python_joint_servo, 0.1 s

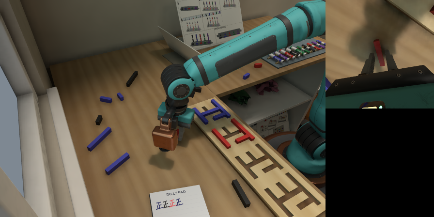R joints -55 9 104 0 68 -55, 443 540 27, 0 0 -100, -94 -33 0, 30. Base. Camera 92 987 644, 51 -56 -66, -74 -67 -1
arm.servo_j([-0.955, 0.153, 1.810, 0.000, 1.178, -0.956])
arm.gripper.move(0.030)
base.move(0.000, 0.000, 0.000)

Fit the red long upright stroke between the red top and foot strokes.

arm.servo_j([-0.955, 0.155, 1.815, 0.000, 1.169, -0.956])
